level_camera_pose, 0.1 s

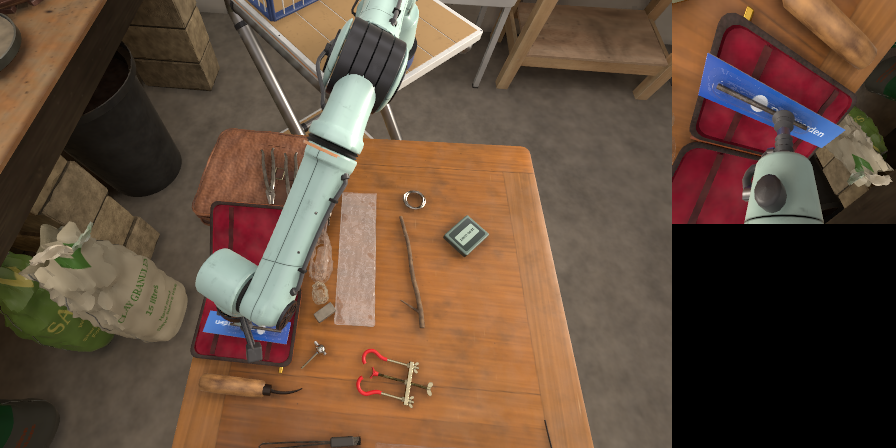R -185 703 105, -9 97 -21, -77 -20 -60, 0. Camera 757, 0 90 43, 100 0 0
R454676276491597479423480440000

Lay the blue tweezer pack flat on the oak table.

R454673276489596475423476441000
